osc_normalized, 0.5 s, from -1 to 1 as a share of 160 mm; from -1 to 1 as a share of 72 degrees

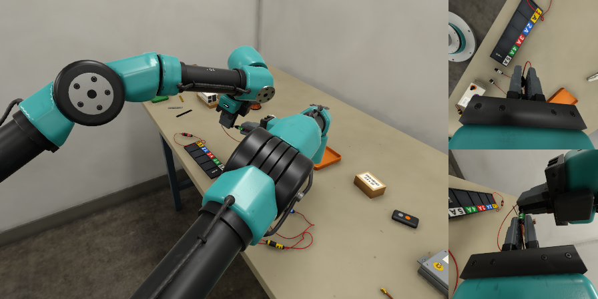R 809 -40 140, 1 100 0, 23 0 97, 9. L 796 20 156, 1 35 -94, 100 0 1, 11. Camera 165 -393 600, 67 45 -59, 54 -84 -4

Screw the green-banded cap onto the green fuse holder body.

[0.000, 0.000, 0.000, 0.000, 0.000, 0.000, 1.00, 0.002, -0.082, 0.002, 0.000, 0.000, 0.000, 1.00]
